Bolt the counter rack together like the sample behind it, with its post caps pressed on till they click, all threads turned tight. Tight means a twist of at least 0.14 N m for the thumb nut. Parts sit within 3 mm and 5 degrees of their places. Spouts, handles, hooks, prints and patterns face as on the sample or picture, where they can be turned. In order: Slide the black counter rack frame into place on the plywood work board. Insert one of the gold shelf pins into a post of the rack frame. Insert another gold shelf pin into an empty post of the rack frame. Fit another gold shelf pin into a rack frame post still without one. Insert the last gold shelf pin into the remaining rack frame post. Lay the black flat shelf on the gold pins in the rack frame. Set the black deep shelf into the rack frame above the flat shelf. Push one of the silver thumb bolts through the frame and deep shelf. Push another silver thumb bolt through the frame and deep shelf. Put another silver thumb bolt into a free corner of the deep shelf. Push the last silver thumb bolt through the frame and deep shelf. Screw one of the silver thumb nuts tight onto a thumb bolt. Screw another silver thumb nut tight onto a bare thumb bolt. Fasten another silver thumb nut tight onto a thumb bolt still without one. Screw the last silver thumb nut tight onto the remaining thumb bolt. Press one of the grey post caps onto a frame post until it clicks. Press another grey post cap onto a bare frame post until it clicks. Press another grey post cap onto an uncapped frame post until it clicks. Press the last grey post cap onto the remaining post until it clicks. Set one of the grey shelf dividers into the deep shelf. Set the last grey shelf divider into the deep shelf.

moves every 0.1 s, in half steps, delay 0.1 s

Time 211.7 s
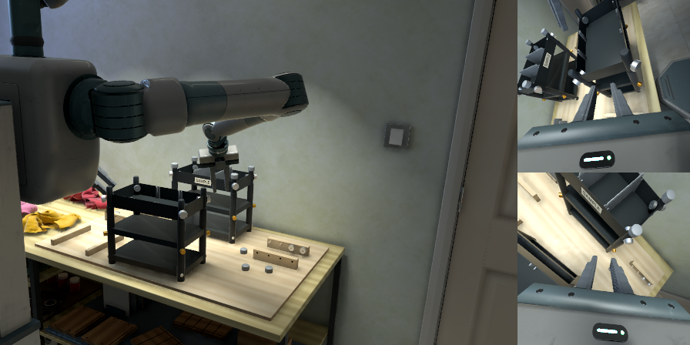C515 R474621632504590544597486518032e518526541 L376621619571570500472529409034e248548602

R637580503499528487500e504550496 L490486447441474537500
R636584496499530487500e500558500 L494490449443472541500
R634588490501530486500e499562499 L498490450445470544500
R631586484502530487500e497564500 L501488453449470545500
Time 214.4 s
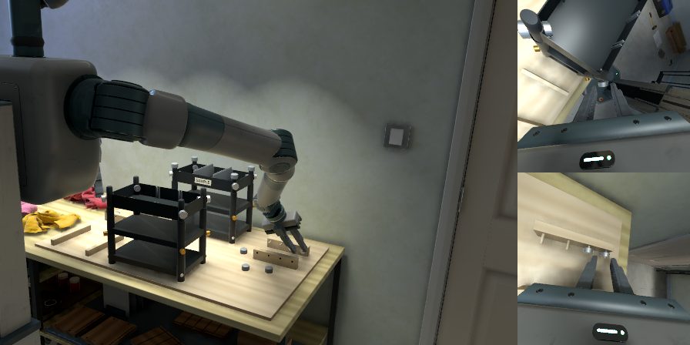C515 R546673626551581531584462461032e514562540 L375620598526586457531450419034e274545621

R510514502 L506522486
R503504500501500499468 L502510490500500500466
hold
hold
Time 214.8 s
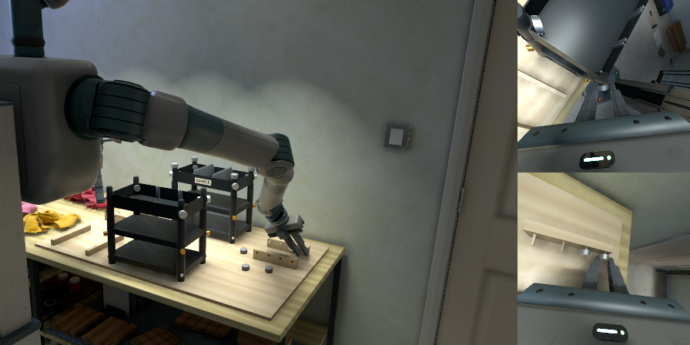C515 R548675627551580531584462461019e512565541 L376624596525586456531450419023e276548622

hold
R497498494
R491498481 L501498499
R481496466499498501500 L501496499500500503500
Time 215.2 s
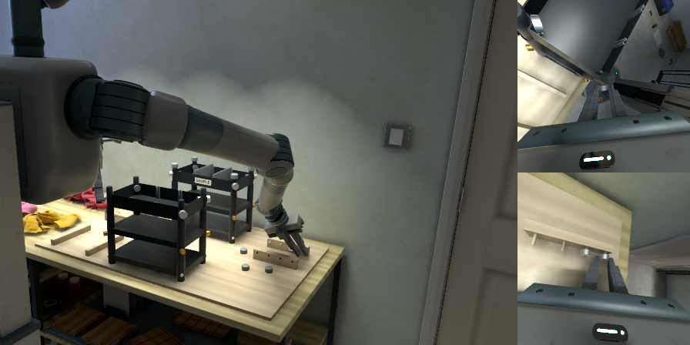C515 R548675626551580531584461461019e512565541 L376624596525586456531450419022e276548622

R469484463493490504500 L501496499498498504500
R458466471486480505500e525452486 L501496499497498505500
R440434484477466507500e529438487 L503496500497498505500
R420408494471456510500e529424487
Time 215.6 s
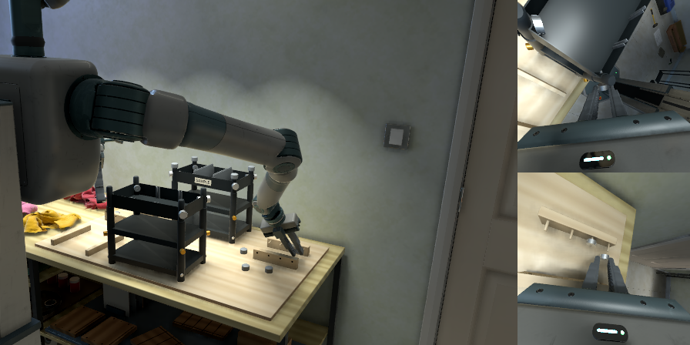C515 R542672621548582531587461470019e516561537 L376624596523586455533450420022e277548622

R404390503470450511500e523414496 L501496499500500506500
R396384510471448513500e512406508 L500496497500500506500
R387384512472446511500e502406517
R385388512474444513500
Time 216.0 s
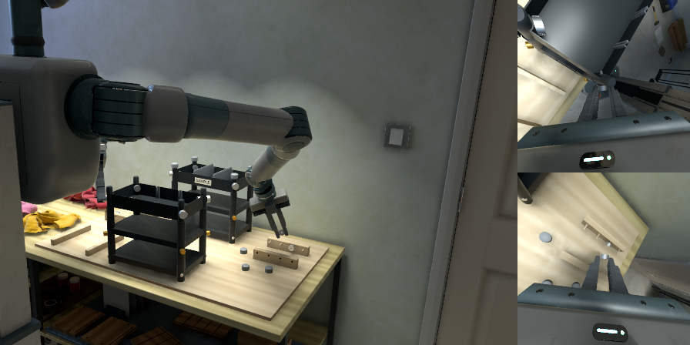C515 R525654622534590528593464504019e521546535 L377623596521587455535450421022e279547623

R379390512477442513500
R375394510479442513500
R368400508481440515500e483438523
R365406506484440515500e479442527
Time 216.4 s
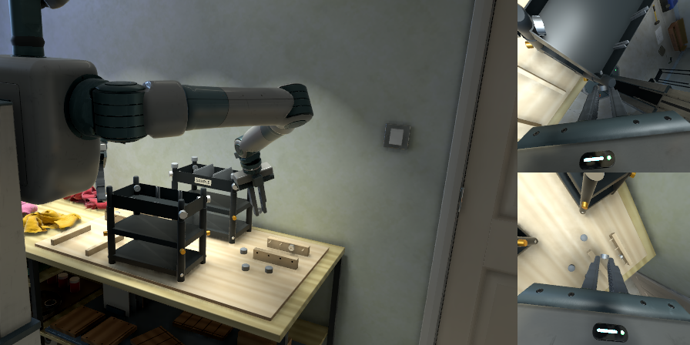C515 R504635624518595524588473540019e521531537 L377623596520587454535450421022e280547624

R360412505486438518500
R356418501489436518500
R350428498490436519500
R346436493493434519500e473484533
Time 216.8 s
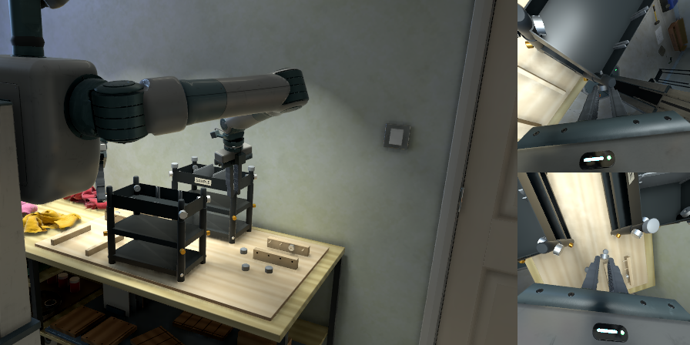C515 R480620624500598520568486572019e518522541 L377623596520587454535450421022e280547624

R343448490496434520500
R341458484500434521500
R338474479503434521500
R339486473504434523500e471530537
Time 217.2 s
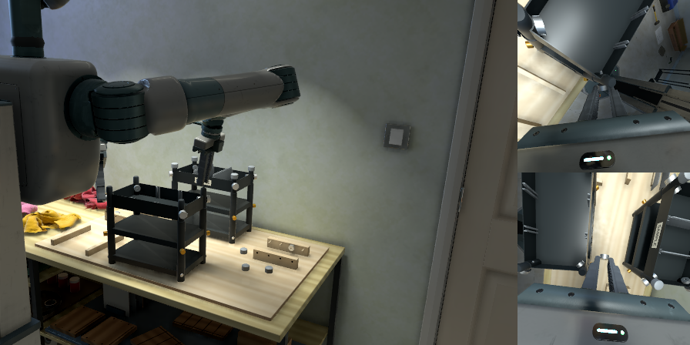C515 R452611622482597514535494593019e513520546 L377623596521587454535450421022e280547624

R339500470509434525500e468540539
R342514465511436525500
R345528459513440526500
R349540455514442525500
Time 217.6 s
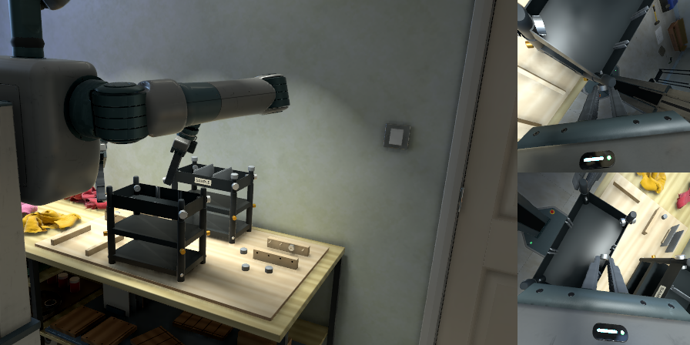C515 R420613616462592506492490599019e506529555 L377623596521587454535450421022e280548624

R361550453517446525500e463588531
R372552451519452524500e466580525
R399544456515464519500
R425530465511474515500
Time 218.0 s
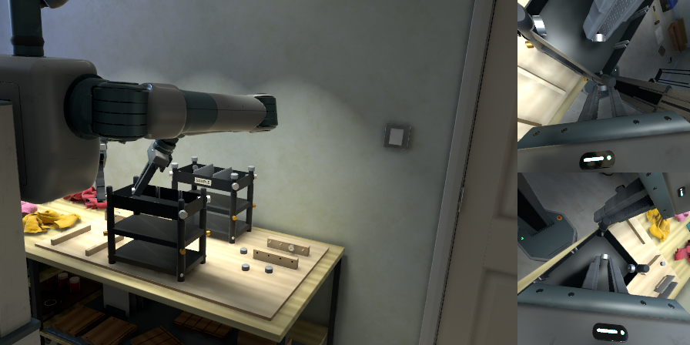C515 R399621608450586501468479592019e501540559 L377624596520587454535450421022e280547624

R457512479
hold
R497500494501498501500
R502498496
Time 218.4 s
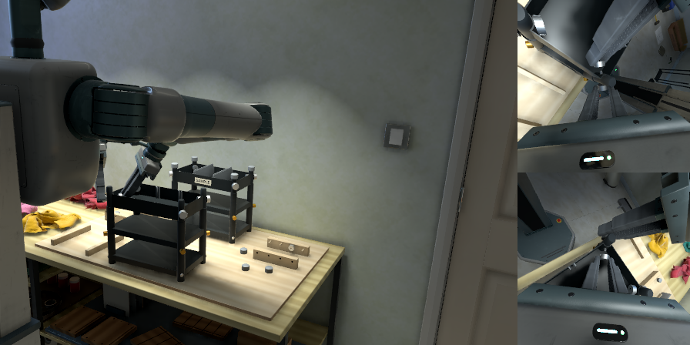C515 R392624605445584500461475588019e498546560 L377623596521587454535450421022e280548624

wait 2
R499498496
R495498494
R486498491
R481498488
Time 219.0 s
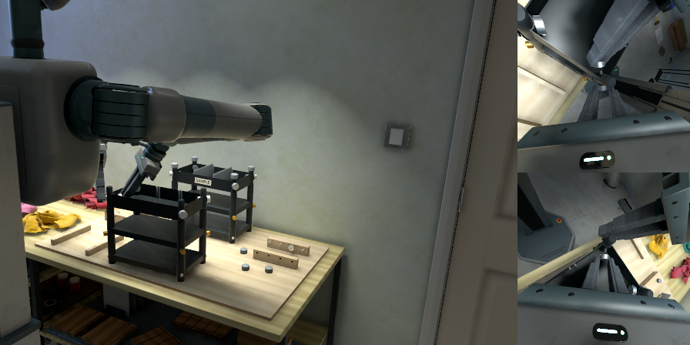C515 R391624605445584500461475588019e498547560 L377623596521587454535450421022e280548624

R485498489
hold
hold
R499500496
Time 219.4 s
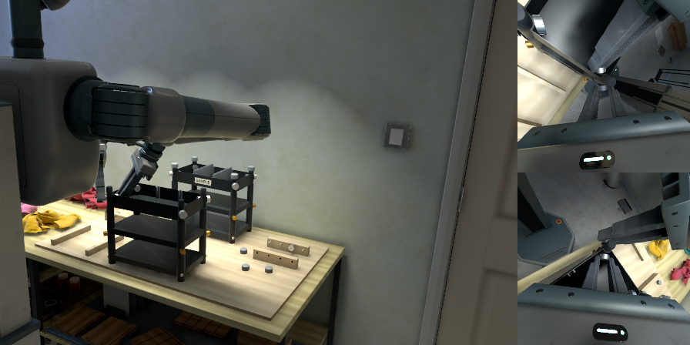C515 R389624604445584500461475588019e497546561 L377623596520587454535450421022e280548624

hold
hold
R497498497
R496498496 L501498499500498500510
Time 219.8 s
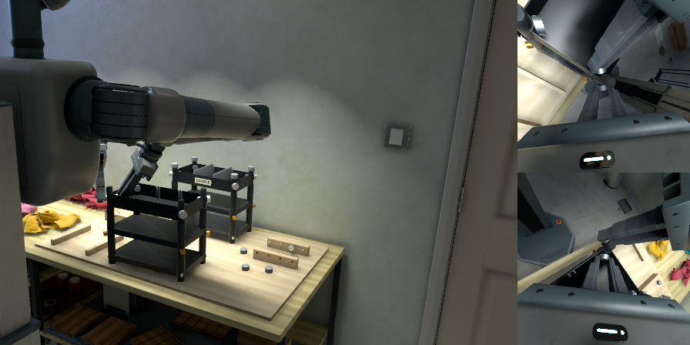C515 R389624603445584500461475588019e496547561 L377623596521587454535450421022e280548624

L501498499500498500507
hold
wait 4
L499498501
L497498505
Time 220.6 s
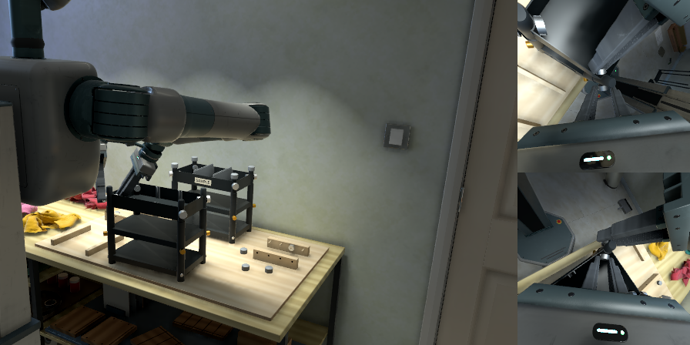C515 R389624603445584500461475588019e496547562 L377623596521587454536450421029e280548624

L497498505
hold
hold
L506526486497500500500e513514502
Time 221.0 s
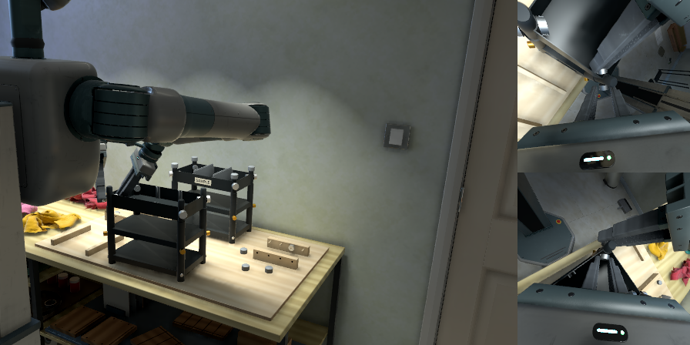C515 R389624603445584500461475588019e496546562 L376623597521586454535450421029e279548623

L514554468493500498500e521530503
L520576453490500495500
L521574449490500495500
L518546454490500495500
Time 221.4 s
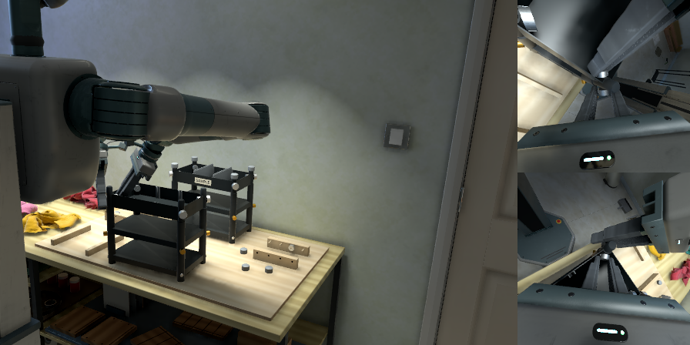C515 R389624603446584500461475588019e496546562 L379630593522584451535446423029e281552624

L512510468489500497500
L502468493490500495500
L490440519490500495500
L482424540490500495500
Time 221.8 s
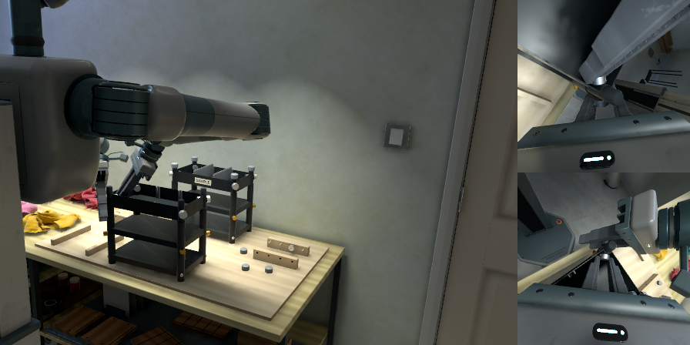C515 R389624603445584499460475588019e496546562 L381635588524580446533441427029e283557623

L479426546488500495500
L484452539489500494500
L490486522490500495500
L503524492489500497500e508518500
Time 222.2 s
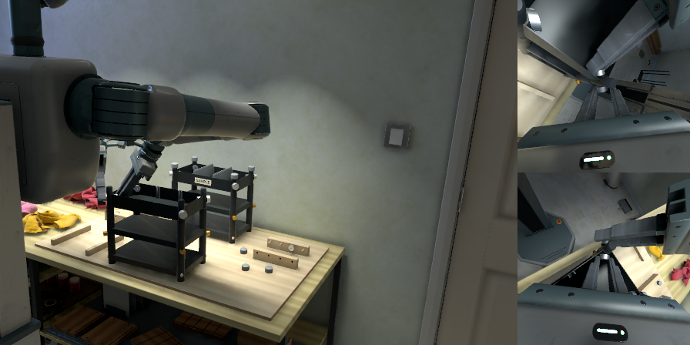C515 R388624603445584500460475588019e496546562 L377623595527576441531435431029e277552622

L515550463489500497500
L523564442489500497500
L526562436492500497500
L521536446492500497500
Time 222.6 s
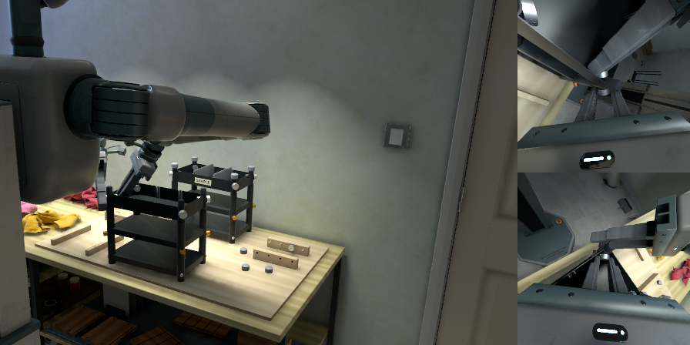C515 R389624603446584500461475588019e496546562 L379629591529571435529429436029e279557621

L513504464490500495500
L500472497490500495500
L487448530489500497500
L476436554489500497500
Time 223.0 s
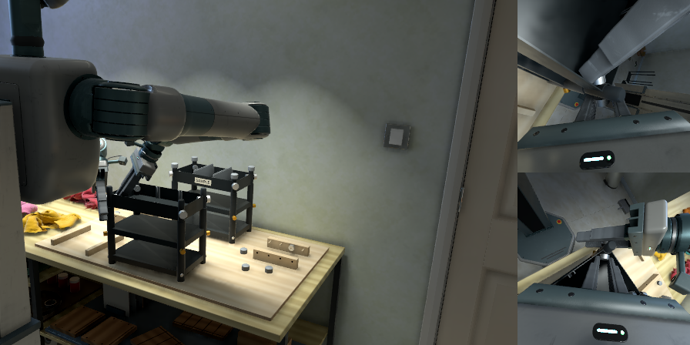C515 R388624603445584499460475588019e496546562 L382632585531566432527425440029e280561621

L474438558490500495500
L479462546489500494500
L489492523490500495500
L505524488490500495500e514520501
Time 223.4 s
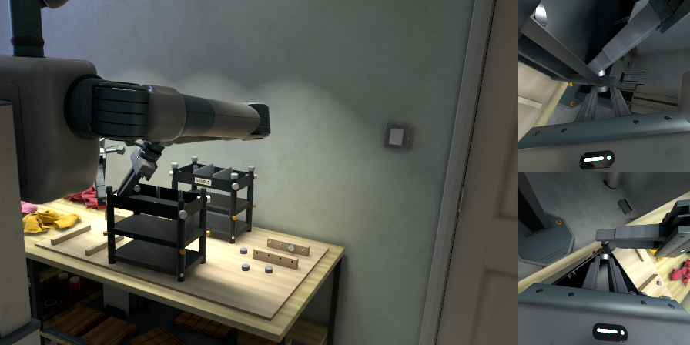C515 R388624603445584500461475588019e496546562 L378622595533560427525420445029e277558620

L520540453489500497500
L529548431489500497500
L531546427489500497500
L524524440490500495500
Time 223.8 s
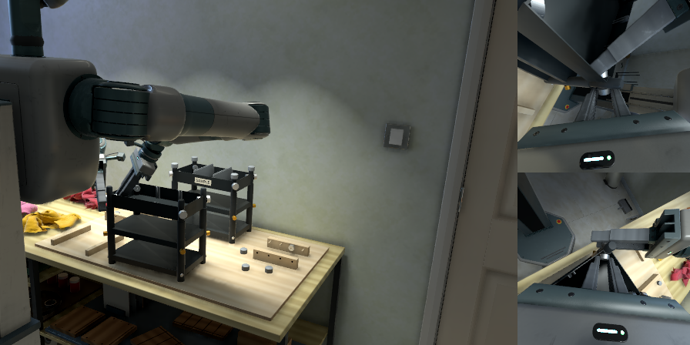C515 R388624603445584500460475588019e496546562 L380627590535554423522416451029e279563620

L513498464490500495500
L498472504490500495500
L482456540489500497500
L472450565489500497500
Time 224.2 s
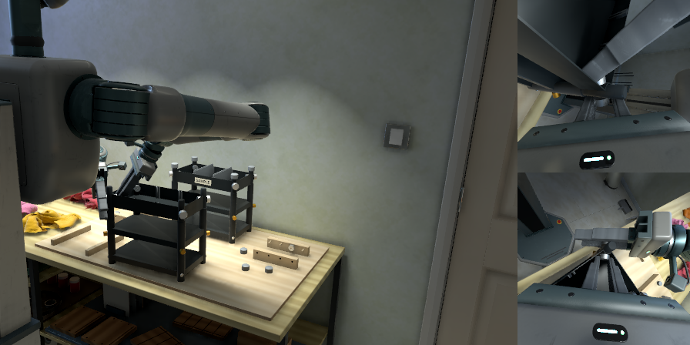C515 R388624603445584499460475588019e496546562 L383629583536548420519412456029e280567619

L471454569490500495500
L477476553490500495500e504492504
L490498525490500495500
L507518481490500495500
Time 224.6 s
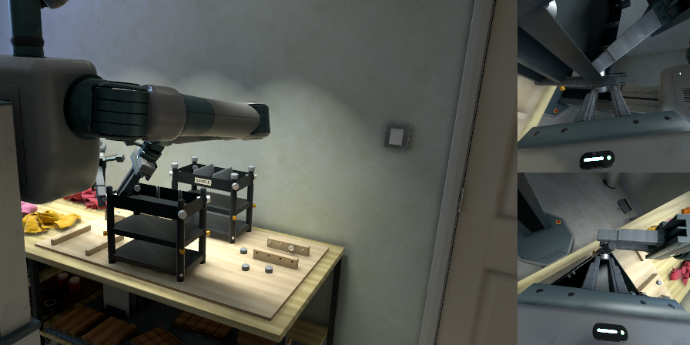C515 R388623604445584500461474588019e496546562 L378622595538541417517409462029e279565619

L523528445490500495500
L531532421492500497500
L534530415490500498500
L526510433489500497500
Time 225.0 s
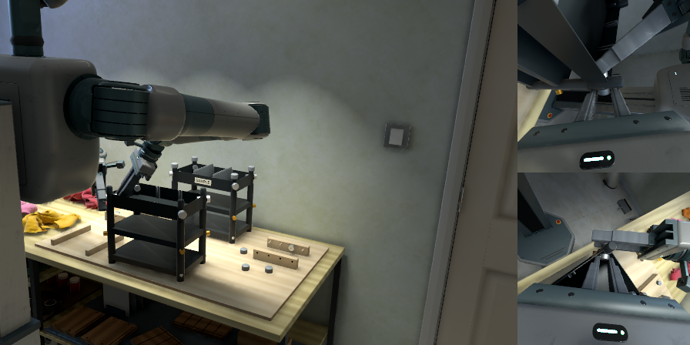C515 R388624603445584500461474588019e496546562 L380625589539535415514406468029e281570618

L515490463489500497500
L497474508490500495500
L479468548490500495500e503490506
L469466573490500495500e502484509
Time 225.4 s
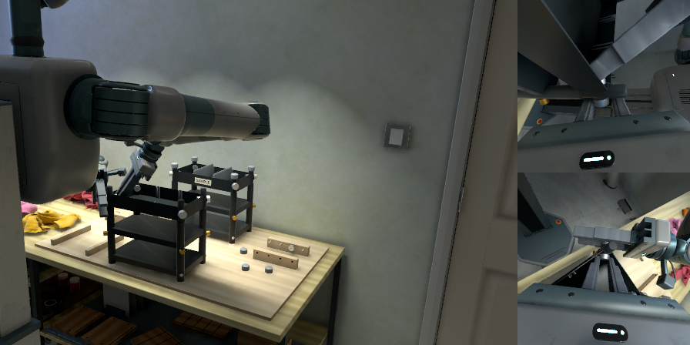C515 R388624603445584500461474588019e496546562 L383626582539528412511404475030e282574616

L466470579490500495500e508488509
L476486557490500495500
L490502525490500495500
L508514476492500497500
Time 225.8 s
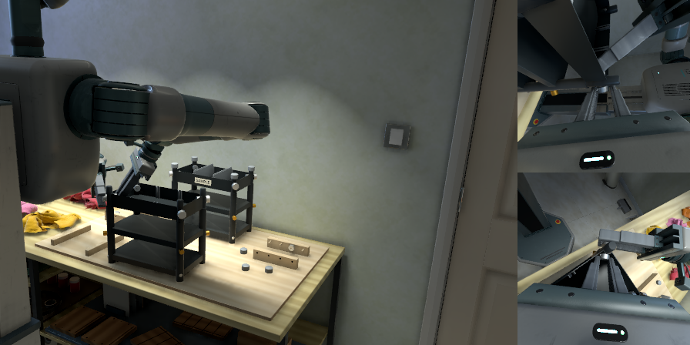C515 R388624604445584500461474588019e496546562 L378621595541520411508402481029e282572617

L524516440492500497500
L534514415490500495500
L537510410489500497500
L528496432489500497500
